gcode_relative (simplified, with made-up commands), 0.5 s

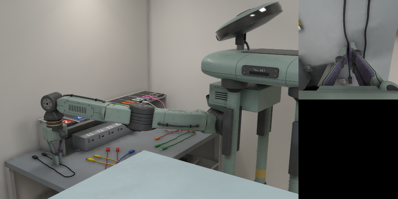R 686 505 17, 0 0 -100, 10 99 0, 3. Base. Camera -461 1153 570, 67 -70 -23, -73 -69 -2

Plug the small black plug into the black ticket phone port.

G91 G1 X-66.2 Y3.1 Z2.7 A0.0 B0.0 C0.0 S0.0
